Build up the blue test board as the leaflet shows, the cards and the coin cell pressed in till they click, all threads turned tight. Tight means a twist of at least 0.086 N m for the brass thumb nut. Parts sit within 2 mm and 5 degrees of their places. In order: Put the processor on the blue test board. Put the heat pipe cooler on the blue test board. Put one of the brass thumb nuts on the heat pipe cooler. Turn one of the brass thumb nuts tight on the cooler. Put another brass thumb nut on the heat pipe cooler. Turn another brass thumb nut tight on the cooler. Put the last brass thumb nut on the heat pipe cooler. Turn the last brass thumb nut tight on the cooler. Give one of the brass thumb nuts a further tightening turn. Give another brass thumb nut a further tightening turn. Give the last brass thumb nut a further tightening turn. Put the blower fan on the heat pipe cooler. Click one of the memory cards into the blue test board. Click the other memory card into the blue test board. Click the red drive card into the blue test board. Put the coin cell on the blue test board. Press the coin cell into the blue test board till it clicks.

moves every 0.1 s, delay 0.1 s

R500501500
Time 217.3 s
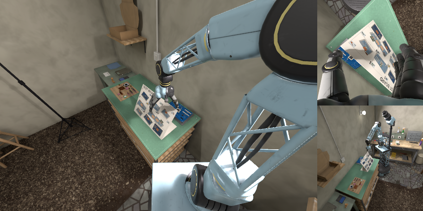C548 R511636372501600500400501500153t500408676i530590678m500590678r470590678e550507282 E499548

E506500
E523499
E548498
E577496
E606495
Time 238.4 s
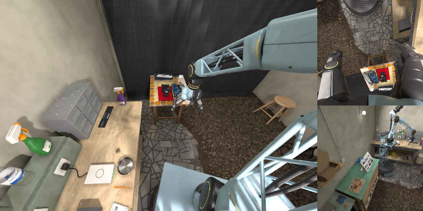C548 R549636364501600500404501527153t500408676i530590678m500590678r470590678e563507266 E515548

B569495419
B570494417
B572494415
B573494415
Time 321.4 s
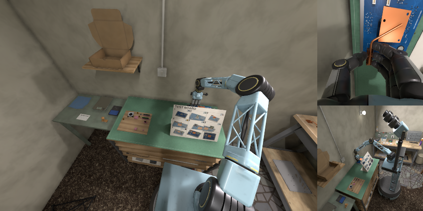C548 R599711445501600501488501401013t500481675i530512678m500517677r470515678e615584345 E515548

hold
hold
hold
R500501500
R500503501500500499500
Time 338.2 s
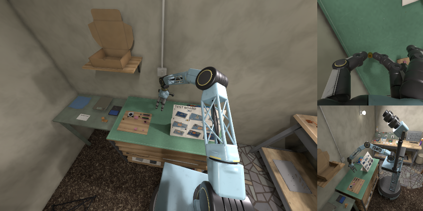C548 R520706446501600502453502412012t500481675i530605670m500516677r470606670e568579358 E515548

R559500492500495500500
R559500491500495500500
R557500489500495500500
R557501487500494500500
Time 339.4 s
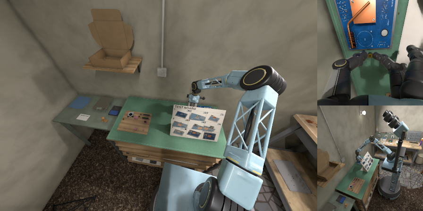C548 R589708431501600503473504404012t500481675i530605670m500516677r470606670e612569339 E515548

R537505488500497500500
R526504492500498500500
R519505494
R513505496500499499500
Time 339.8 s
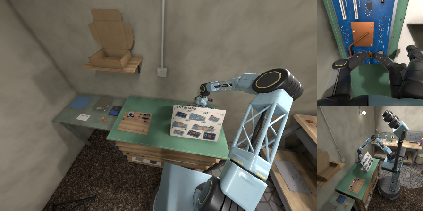C548 R605710425500600504478504403012t500481675i530605670m500516677r470606670e621570333 E515548

R509505497
R504503499
R502501499500500500500
hold
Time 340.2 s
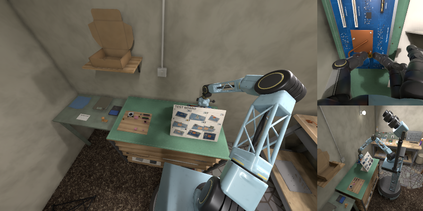C548 R609712424501600504479504402012t500481675i530605670m500516677r470606670e623570333 E515548

hold
R499500500
hold
hold
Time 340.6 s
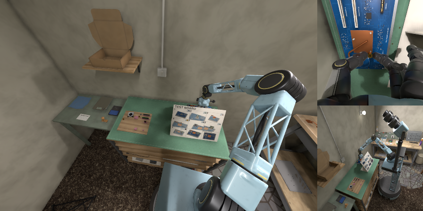C548 R609712424501600504479504402012t500481675i530605670m500516677r470606670e623570333 E515548

hold
R500501500
R500503500
R500504500
R500504500
R500504499
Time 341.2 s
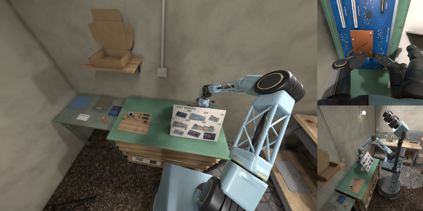C548 R609713424501600504479504402012t500481675i530605670m500516677r470606670e623571333 E515548

R500504499
R500504500
R500504500
R500504500
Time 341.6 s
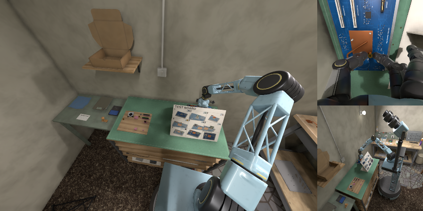C548 R608714424501600504479504402012t500481675i530605670m500516677r470606670e623572334 E515548

R500503500500502500500
R499501500500514500500e495499502
R499501500500527500500
R499500500500539500500
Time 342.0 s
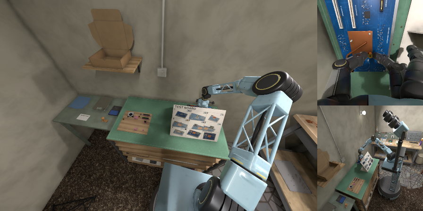C548 R608715424501600504472504404012t500481675i530605670m500517677r470606670e623572334 E515548

R499499501499546500500
R499499501499550500500
R499499501499551500500
R500499501499552500500
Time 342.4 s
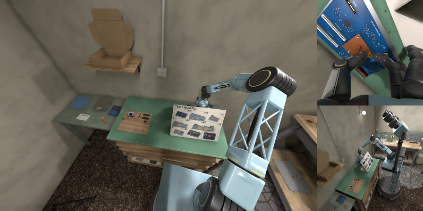C548 R608715424503600503422504437012t500481675i530605670m500517677r470606670e614568337 E515548

R500499501499553500500
R500499501499554500500
R500499501500554500500
R500500500500554500500
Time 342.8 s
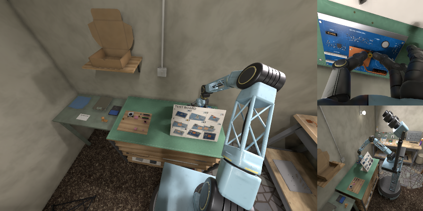C548 R608715424503600500400503506012t500481675i530605670m500517677r470606670e604566341 E515548

R500500500500554500500
R499500500499554500500
R500500500500554500500
R500500500500554500500
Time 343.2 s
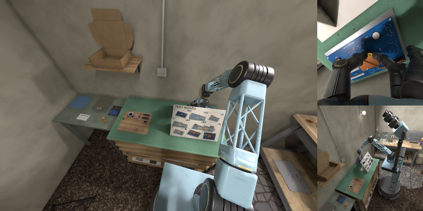C548 R609715425502600498432503574012t500481676i530606670m500516677r470606670e595565345 E515548

R500500500500554500500
R500500500500554500500
R500500500500554500500
R500500500500553500500
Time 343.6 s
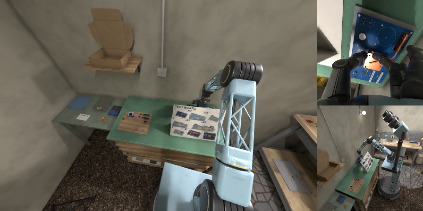C548 R609715424500600498512502599012t500481676i530606670m500516677r470606670e584564348 E515548

R500500500500553500500
R500500500500554499500
R500500500500554499500
R500500500500554499500
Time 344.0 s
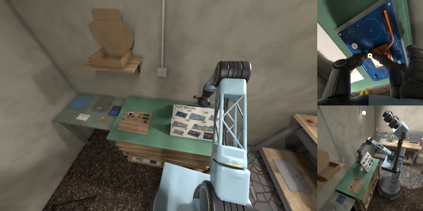C548 R609715424499600499570502571012t500481676i530606670m500516677r470606670e577565350 E515548

R500500499500554499500
R500501499500554499500
R500501500500554499500
R501501500500553499500
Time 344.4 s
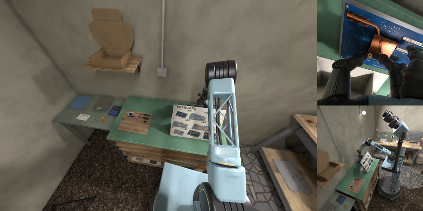C548 R609715424499600500600501503012t500481676i530605670m500516677r470606670e567566352 E515548

R500500500500552500500
R500500500500549500500
R500500500499545499500i500500501m500496499r500499500
R500500500499537499500t500501500m500498500
